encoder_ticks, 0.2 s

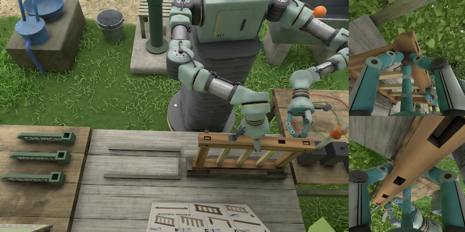R joints 100 15 -90 63 136 -97 -93, 623 -27 1065, 7 30 -95, -99 17 -2, 44, tips 0 -37 147, 23 14 145, -23 13 145. L joints 83 50 -97 122 17 -65 -62, 628 154 1058, 93 -29 -22, 25 9 96, 10, tips 0 12 146, 14 -7 146, -10 -6 146. Torso joints 366. Base. Camera 948 -395 1849, -50 9 -86, 13 99 3
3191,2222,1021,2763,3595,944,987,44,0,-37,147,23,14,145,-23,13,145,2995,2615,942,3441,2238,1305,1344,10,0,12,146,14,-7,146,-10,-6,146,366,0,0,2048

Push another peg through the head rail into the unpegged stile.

3190,2220,1023,2759,3596,943,983,30,0,-36,147,23,13,145,-23,12,145,2995,2614,941,3440,2239,1305,1345,0,0,11,146,13,-6,146,-9,-6,146,366,0,0,2048
